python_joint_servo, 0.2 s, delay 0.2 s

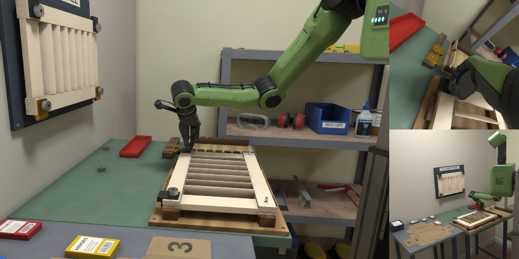R joints 12 33 80 -112 113, 385 -480 61, -2 4 -100, -60 -80 -1, 13, tips 8 31 123, 23 61 125, 5 57 124, -10 43 56. Torso joints 829. Base. Camera 745 459 364, -37 -90 -23, -93 37 4
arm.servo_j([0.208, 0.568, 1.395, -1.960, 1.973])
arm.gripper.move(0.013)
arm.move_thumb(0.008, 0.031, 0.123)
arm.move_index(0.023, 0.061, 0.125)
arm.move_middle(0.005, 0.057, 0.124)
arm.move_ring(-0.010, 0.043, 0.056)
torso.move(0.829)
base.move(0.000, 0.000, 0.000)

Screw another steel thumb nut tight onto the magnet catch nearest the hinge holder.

arm.servo_j([0.211, 0.568, 1.391, -1.958, 1.972])
arm.gripper.move(0.000)
arm.move_thumb(0.030, 0.066, 0.106)
arm.move_index(0.020, 0.038, 0.115)
arm.move_middle(0.005, 0.046, 0.119)
arm.move_ring(-0.010, 0.042, 0.056)
